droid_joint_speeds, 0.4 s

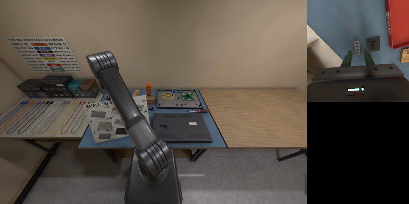R joints -38 59 72 0 49 -37, 555 311 61, 0 0 -100, 97 -25 0, 36. Torso joints 513. Base. Head 0 45. Camera -87 2 757, 71 0 -71, 0 -100 0

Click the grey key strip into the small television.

[0.00, 0.12, 0.00, 0.00, -0.12, 0.03, 0.67, 0.000, 0.000, 0.000, 0.000, 0.00, 0.00]
